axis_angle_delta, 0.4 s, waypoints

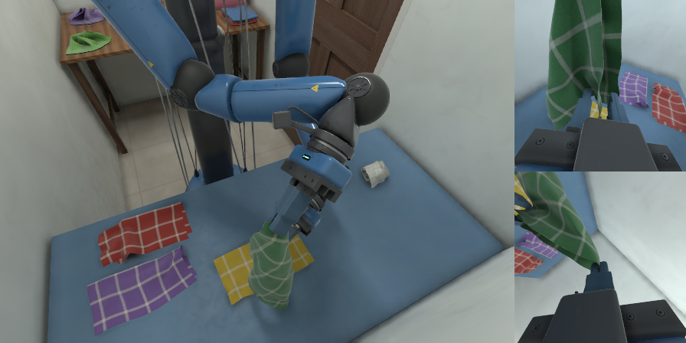R 549 0 1090, 42 -71 -56, 84 7 54, 2. L 506 12 902, 40 -89 -23, -91 -41 0, 28. Base. Camera 694 -95 1444, -57 22 -79, 33 94 2

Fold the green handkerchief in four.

right position: 0.0 0.0 0.0; rotation: -0.64 -0.09 0.77 0.1; gripper: 0.0
left position: 0.0 0.0 0.0; rotation: -0.10 0.06 0.99 0.2; gripper: 2.5
base: 0.0 0.0 0.0
